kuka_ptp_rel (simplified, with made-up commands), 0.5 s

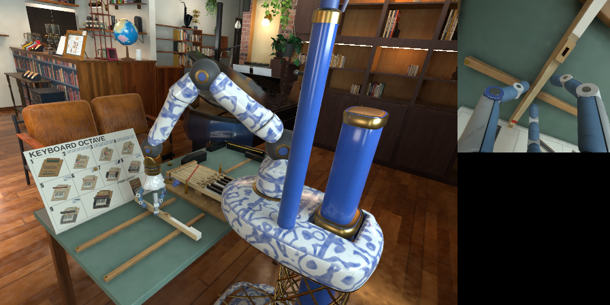R joints -31 47 -1 105 2 29 -62, 451 233 39, -1 0 -100, -2 100 0, 48, tips 0 -18 147, 34 20 147, -34 20 146. Torso joints 574. Base. Camera -282 758 650, 55 -74 -38, -78 -62 8

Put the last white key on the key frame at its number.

PTP_REL {A1 -0.04, A2 0.18, A3 0.00, A4 -0.13, A5 -0.01, A6 -0.04, A7 0.05}
GRIP(24.5)
SET_thumb({thumb_x 0.0, thumb_y 11.0, thumb_z -1.0})
SET_index({index_x -11.5, index_y -7.4, index_z 0.3})
SET_middle({middle_x 10.4, middle_y -6.2, middle_z 0.1})
